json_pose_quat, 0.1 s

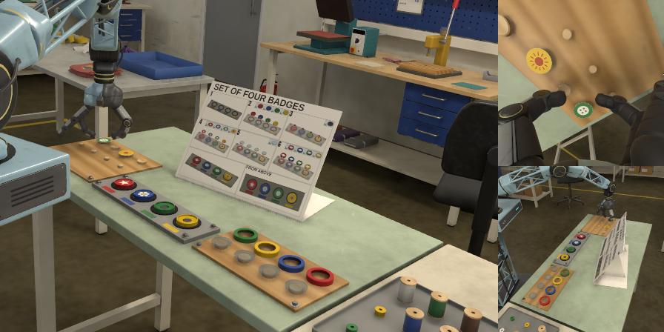R 832 410 39, -1 0 -100, -54 84 1, 47, tips 0 -36 158, 30 124 157, 0 34 160, -30 124 158. Camera -483 -787 615, 83 43 -34, 49 -87 9
{"arm": {"position": [0.832, 0.410, 0.039], "rotation": [0.005, 0.279, -0.960, -0.002], "gripper": 0.047, "thumb": [0.000, -0.036, 0.158], "index": [0.030, 0.124, 0.157], "middle": [0.000, 0.034, 0.160], "ring": [-0.030, 0.124, 0.158]}}

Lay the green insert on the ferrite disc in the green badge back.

{"arm": {"position": [0.859, 0.434, 0.037], "rotation": [0.000, 0.273, -0.962, -0.001], "thumb": [0.000, -0.037, 0.159], "index": [0.030, 0.125, 0.157], "ring": [-0.030, 0.125, 0.157]}}
